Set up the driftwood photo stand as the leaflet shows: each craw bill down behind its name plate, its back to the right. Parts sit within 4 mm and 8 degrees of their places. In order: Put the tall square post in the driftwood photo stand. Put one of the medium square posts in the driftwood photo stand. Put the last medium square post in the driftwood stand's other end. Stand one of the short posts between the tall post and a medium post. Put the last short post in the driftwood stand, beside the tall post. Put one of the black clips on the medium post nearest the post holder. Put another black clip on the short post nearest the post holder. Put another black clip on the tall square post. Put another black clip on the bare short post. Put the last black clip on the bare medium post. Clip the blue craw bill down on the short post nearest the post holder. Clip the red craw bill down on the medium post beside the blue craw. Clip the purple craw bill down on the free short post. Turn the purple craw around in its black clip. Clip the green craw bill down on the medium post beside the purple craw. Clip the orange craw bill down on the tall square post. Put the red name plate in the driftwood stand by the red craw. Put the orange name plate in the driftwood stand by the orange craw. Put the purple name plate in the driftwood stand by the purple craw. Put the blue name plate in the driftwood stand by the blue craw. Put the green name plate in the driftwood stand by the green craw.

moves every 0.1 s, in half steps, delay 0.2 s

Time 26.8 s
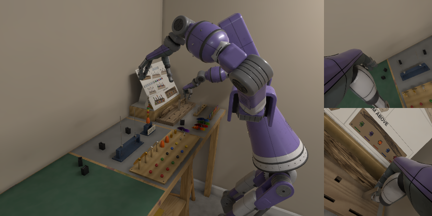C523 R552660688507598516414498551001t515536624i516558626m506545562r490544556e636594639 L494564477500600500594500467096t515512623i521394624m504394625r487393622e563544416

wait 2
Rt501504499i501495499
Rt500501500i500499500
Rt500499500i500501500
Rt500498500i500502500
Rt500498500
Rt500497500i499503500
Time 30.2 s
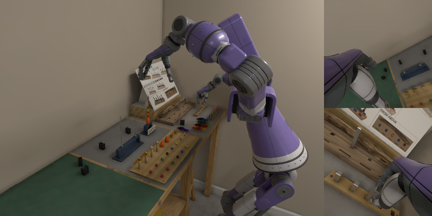C523 R577662667500600499411500546007t515531625i516562626m507544574r490540566e665599627 L494564477500600500594500467096t515512623i521394624m504394625r487393622e563544416

Rt500501499i500496499
Rt501506498i501493497m500500499
Rt501510497i501490496m500500497r500500497
R501498502i501491497
R500486500t501510497m500500497r500500497
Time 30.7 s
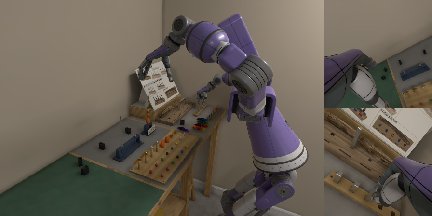C523 R576662667500600499411500546002t515534625i516557626m507544574r490540566e665599627 L494564477500600500594500467096t515512623i521394624m504394625r487393622e563544416

R497470499503502501500m500500497r500500497
R484452493505500501500i502490497m500500497
R466446483508500502500m500500497r500500497
R442452465511500503500e476500514
R422464447514500503500m500500497r500501497e461498521
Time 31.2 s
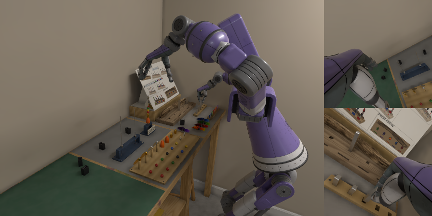C523 R575655666500600502412499547001t515535624i516557626m507544569r490540560e665598627 L494564477500600500594500467096t515512623i521394624m504394625r487393622e563544416

R414476433515500505500e448494526
R411484425515500505500m500500497r500501498
R415494423515500505500
R418500421515500505500m500501498r500501499
R419502418515500505500
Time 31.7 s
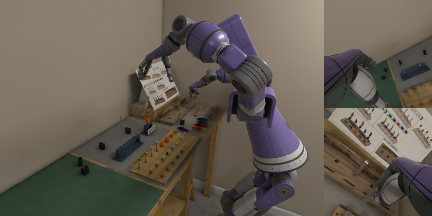C523 R554647651496599514412490546001t515535624i516557626m507544565r490541557e651596635 L494564477500600500594500467096t515512623i521394624m504394625r487393622e563545417

R420504417515500505500e393482527
R422506416515500505500
R424508415515500505500
R429516416514500503500
R429518416513498506500e368496485
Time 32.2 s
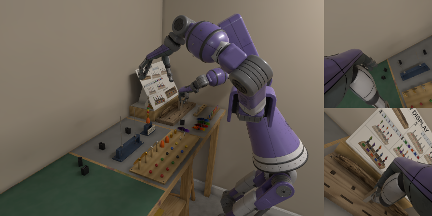C523 R533648631492596528413480544001t515535624i516557626m507545563r490542556e623593640 L494564477500600500594500467096t515512623i521394624m504394625r487393622e563544416

R441520433512500505500e391504481
R455520448509500504500e415510478
R472522465505500501500
R486522480505500501500
R495514491
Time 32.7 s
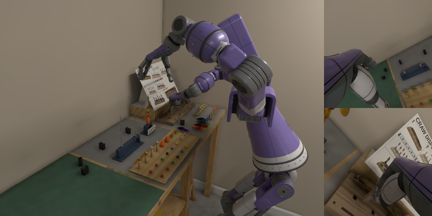C523 R519652614488592537413472542001t515535624i516557626m507545563r490542556e599594636 L494564477500600500594500467096t515512623i521394624m504394625r487393622e563544416

hold
hold
hold
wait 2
R501504502500504504500
R504508502501510509500
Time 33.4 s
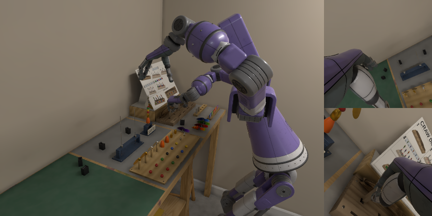C523 R517655611488591539414471541001t515535624i516557626m507545563r490542556e594595635 L494564477500600500594500467096t515512623i521394624m504394625r487393622e563544416

R504510500
R502506499
R501504497
R500502496t502509498r500501500
R501502495
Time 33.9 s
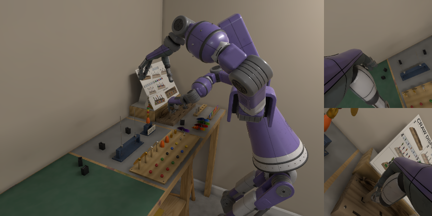C523 R517657612486591540417467545001t515535624i516557626m507545563r490542556e594597634 L494564477500600500594500467096t515512623i521394624m504394625r487393622e563544416

R501502497
R498502504492500498500
R497500511483500494500
R498498515480500493500
R496498516480500493500
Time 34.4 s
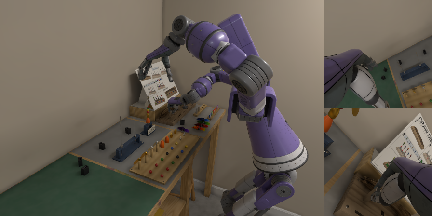C523 R517657611487592537416470546002t516535625i516557626m507545563r490543556e594597634 L494564477500600500594500467096t515512623i521394624m504394625r487393622e563544416

R495500515480500493500
R494500513480500493500
R494502513481500495500
R497504514484500496500
R498506513483500494500
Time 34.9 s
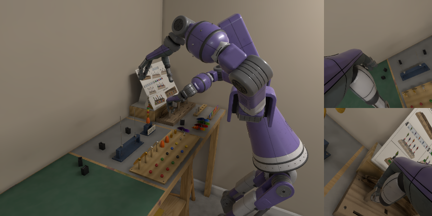C523 R516658614493598519415484550002t516535625i517557626m507545563r490543556e600595636 L494564477500600500594500467096t515512623i521394624m504394625r487393622e563544416

R498504513483500494500e511492503
R497506511486500497500e508494502
R497508511489500497500e505496501
R498508508489500497500
hold
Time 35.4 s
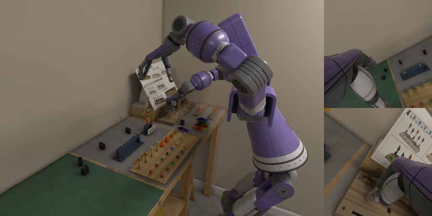C523 R515660617498600504414496552002t516535625i517557626m507545563r490543556e603594637 L494564477500600500594500467096t515512623i521394624m504394625r487393622e563544416

hold
hold
Rt501506498i500494498
Rt500501500i500499500
Rt500499500i500501500
Rt500499500i500501500
